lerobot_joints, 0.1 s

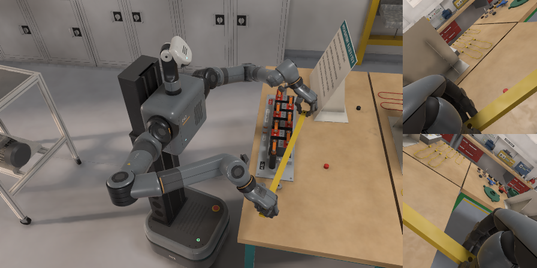R joints 54 97 -46 128 75 -63 53, 555 -281 222, 0 1 -100, 100 3 0, 16, tips 17 30 123, 25 62 125, 6 62 124, -14 43 56. L joints 26 66 -7 128 56 -92 45, 545 284 222, 0 0 -100, -100 -2 0, 16, tips 16 -29 123, 25 -61 124, 6 -61 124, -14 -43 56. Torso joints 580. Base. Camera 731 -946 1229, -38 63 -68, 89 45 -7
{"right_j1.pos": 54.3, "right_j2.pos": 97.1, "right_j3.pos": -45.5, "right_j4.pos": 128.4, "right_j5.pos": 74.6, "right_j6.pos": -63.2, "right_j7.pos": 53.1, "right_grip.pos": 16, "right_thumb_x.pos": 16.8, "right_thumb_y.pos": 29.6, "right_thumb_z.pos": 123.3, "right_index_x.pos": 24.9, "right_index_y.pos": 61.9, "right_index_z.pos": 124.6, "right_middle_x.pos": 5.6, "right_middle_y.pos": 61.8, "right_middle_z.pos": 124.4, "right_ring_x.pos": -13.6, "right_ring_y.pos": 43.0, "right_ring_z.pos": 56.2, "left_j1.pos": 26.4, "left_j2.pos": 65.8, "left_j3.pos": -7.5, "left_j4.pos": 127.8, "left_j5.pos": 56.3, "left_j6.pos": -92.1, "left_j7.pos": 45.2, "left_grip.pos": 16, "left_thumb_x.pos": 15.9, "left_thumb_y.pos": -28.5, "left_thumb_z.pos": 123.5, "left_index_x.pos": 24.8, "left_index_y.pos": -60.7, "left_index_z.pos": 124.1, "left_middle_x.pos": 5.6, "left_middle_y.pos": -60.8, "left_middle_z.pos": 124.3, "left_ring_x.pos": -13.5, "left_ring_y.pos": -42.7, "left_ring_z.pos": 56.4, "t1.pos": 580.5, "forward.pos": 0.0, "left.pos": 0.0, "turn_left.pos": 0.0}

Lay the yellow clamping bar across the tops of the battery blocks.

{"right_j1.pos": 58.5, "right_j2.pos": 91.3, "right_j3.pos": -44.4, "right_j4.pos": 130.3, "right_j5.pos": 73.8, "right_j6.pos": -70.3, "right_j7.pos": 56.9, "right_grip.pos": 1, "right_thumb_x.pos": 20.8, "right_thumb_y.pos": 60.6, "right_thumb_z.pos": 110.9, "right_index_x.pos": 23.9, "right_index_y.pos": 46.7, "right_index_z.pos": 118.9, "right_middle_x.pos": 5.6, "right_middle_y.pos": 46.0, "right_middle_z.pos": 117.5, "right_ring_x.pos": -13.5, "right_ring_y.pos": 43.1, "right_ring_z.pos": 56.3, "left_j1.pos": 18.1, "left_j2.pos": 68.5, "left_j3.pos": 5.1, "left_j4.pos": 129.1, "left_j5.pos": 61.2, "left_j6.pos": -93.4, "left_j7.pos": 41.1, "left_grip.pos": 1, "left_thumb_x.pos": 20.2, "left_thumb_y.pos": -60.3, "left_thumb_z.pos": 110.8, "left_index_x.pos": 23.8, "left_index_y.pos": -45.9, "left_index_z.pos": 118.4, "left_middle_x.pos": 5.6, "left_middle_y.pos": -45.1, "left_middle_z.pos": 116.8, "left_ring_x.pos": -13.4, "left_ring_y.pos": -42.8, "left_ring_z.pos": 56.3, "t1.pos": 580.5, "forward.pos": 0.0, "left.pos": 0.0, "turn_left.pos": 0.0}
